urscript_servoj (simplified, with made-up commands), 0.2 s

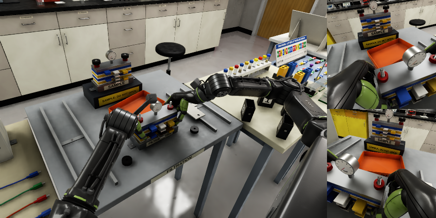R joints 84 55 -76 115 62 -62 84, 521 -133 55, 8 50 -86, 99 -15 0, 33, tips 15 13 124, 15 79 125, 6 44 66, -10 40 59, -21 40 54. L joints 80 34 -70 99 67 -62 67, 543 9 58, -8 -50 -86, -99 16 0, 34, tips 15 -12 125, 15 -78 125, 7 -44 68, -10 -40 60, -21 -39 55. Torso joints 248. Camera 127 369 564, 52 -61 -59, -72 -69 7
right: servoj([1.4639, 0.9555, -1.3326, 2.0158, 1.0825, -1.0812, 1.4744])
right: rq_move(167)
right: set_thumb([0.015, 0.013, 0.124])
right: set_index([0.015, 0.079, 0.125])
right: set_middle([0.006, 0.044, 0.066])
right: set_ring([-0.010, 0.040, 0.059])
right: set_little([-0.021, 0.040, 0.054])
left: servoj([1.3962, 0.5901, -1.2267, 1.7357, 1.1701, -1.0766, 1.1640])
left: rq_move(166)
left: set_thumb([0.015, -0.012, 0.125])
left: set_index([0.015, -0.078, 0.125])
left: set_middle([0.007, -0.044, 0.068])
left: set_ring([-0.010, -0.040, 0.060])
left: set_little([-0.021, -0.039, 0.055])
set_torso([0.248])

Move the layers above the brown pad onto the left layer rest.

right: servoj([1.4700, 0.9553, -1.3286, 2.0164, 1.0893, -1.0877, 1.4730])
right: rq_move(206)
right: set_thumb([0.016, 0.027, 0.122])
right: set_index([0.016, 0.067, 0.123])
right: set_middle([0.006, 0.044, 0.064])
right: set_ring([-0.010, 0.041, 0.058])
right: set_little([-0.021, 0.041, 0.052])
left: servoj([1.4025, 0.5879, -1.2234, 1.7319, 1.1768, -1.0821, 1.1609])
left: rq_move(205)
left: set_thumb([0.015, -0.026, 0.124])
left: set_index([0.016, -0.064, 0.123])
left: set_middle([0.007, -0.044, 0.065])
left: set_ring([-0.010, -0.040, 0.058])
left: set_little([-0.021, -0.040, 0.053])
